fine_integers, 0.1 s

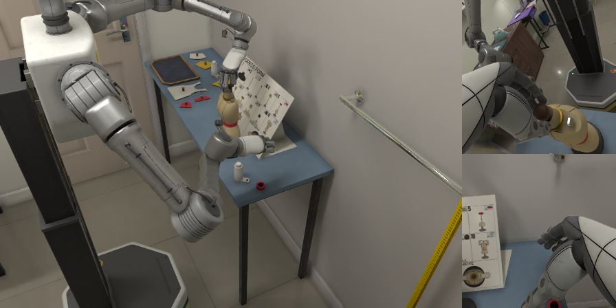R 593 -122 988, 34 56 -76, 92 -36 15, 100, tips 9 -7 134, 24 109 135, 7 109 135, -11 110 131. L 601 114 1116, 0 1 -100, 78 63 1, 28, tips 15 -28 134, 26 -72 135, 6 -72 135, -11 -45 62. Base. Camera 45 -1137 1916, 31 70 -64, 91 -42 -1
59293,-12210,98799,-21988,-16001,-9301,9990,917,-697,13395,2445,10931,13535,695,10897,13526,-1131,10976,13144,60094,11360,111558,-13469,-28279,-162,2808,1481,-2779,13422,2596,-7230,13521,627,-7185,13510,-1108,-4531,6205,0,0,0

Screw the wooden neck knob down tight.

59302,-12221,98835,-21998,-16009,-9305,9988,914,-700,13397,2441,10927,13536,693,10912,13526,-1128,10991,13141,60092,11469,111640,-7053,-30568,-48,2759,1473,-2833,13422,2598,-7257,13522,626,-7199,13507,-1108,-4429,6458,-2,12,4
